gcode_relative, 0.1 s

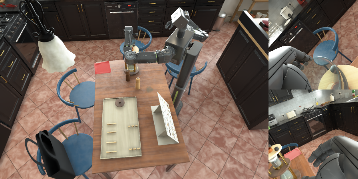R 301 -343 448, 8 86 -50, 100 -9 0, 27, tips 13 20 105, 18 59 106, 3 59 106, -11 60 102, -23 61 92. L 518 77 466, 0 0 -100, -48 88 0, 81, tips 14 15 101, 18 -93 103, 4 -92 104, -10 -88 102, -23 -85 88. Base. Camera -268 1220 1516, 32 -49 -81, -84 -55 0

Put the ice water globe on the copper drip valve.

T2 G91 G1 X-0.3 Y0.3 Z-0.7 A0.0 B0.0 C0.0 S80.0
